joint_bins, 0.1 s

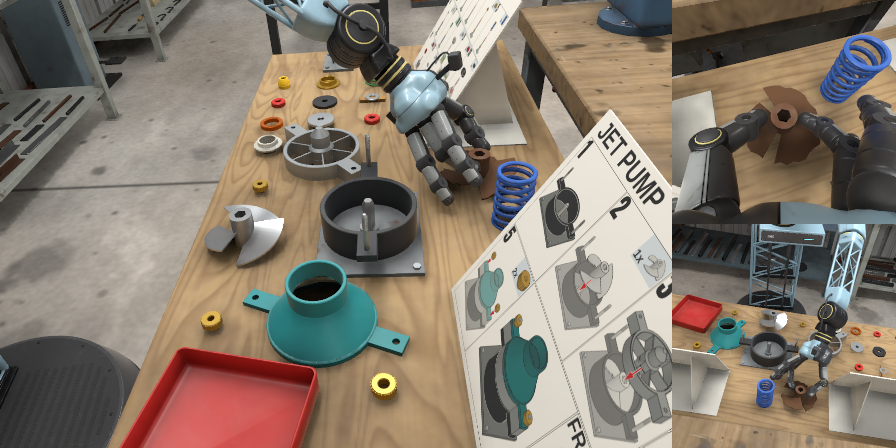R joints -32 69 -40 73 -1 12 148, 1043 41 53, 64 -36 -67, -50 -86 -2, 41, tips 0 -34 175, 30 102 173, 0 30 177, -30 102 173. Torso joints 471. Base. Camera 775 -712 536, 2 78 -62, 99 -10 -9

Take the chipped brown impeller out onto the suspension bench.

128 128 128 128 128 128 128 86 128 128 128 128 132 125 128 129 128 128 131 126 128 128 128 128
